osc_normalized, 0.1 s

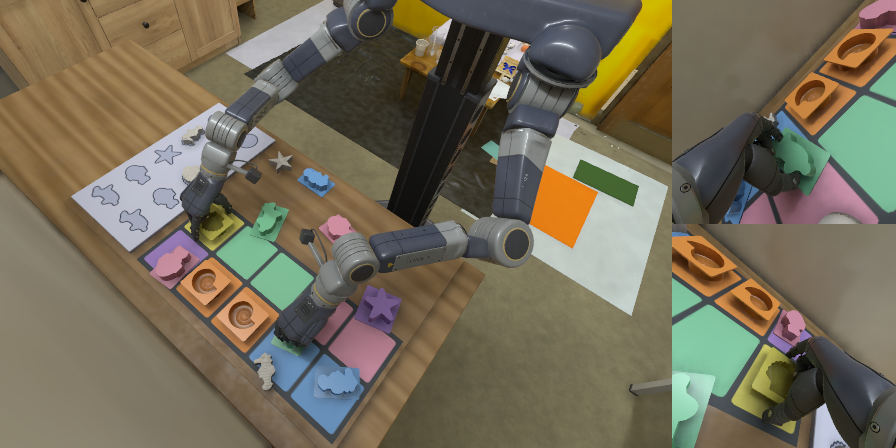R 606 -246 27, 0 0 -100, 100 1 0, 60, tips 15 -4 124, 15 98 125, 6 43 74, -10 40 66, -22 39 60. L 662 85 33, 0 0 -100, -98 22 0, 32, tips 15 -13 124, 15 -77 125, 6 -43 72, -10 -40 63, -21 -39 57. Base. Camera 812 249 783, -45 -30 -84, -63 78 6

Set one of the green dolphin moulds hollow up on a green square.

[0.001, -0.002, 0.007, 0.000, 0.000, 0.000, -0.26, 0.000, 0.000, 0.000, 0.000, 0.000, 0.000, 0.000, 0.000, 0.000, 0.000, 0.000, 0.000, 0.000, 0.000, 0.000, 0.000, 0.000, 0.000, 0.000, 0.000, 0.000, 0.65, 0.000, 0.000, 0.000, 0.000, 0.000, 0.000, 0.000, 0.000, -0.006, 0.000, 0.001, -0.008, 0.000, 0.000, 0.000, 0.000, 0.000, 0.000]
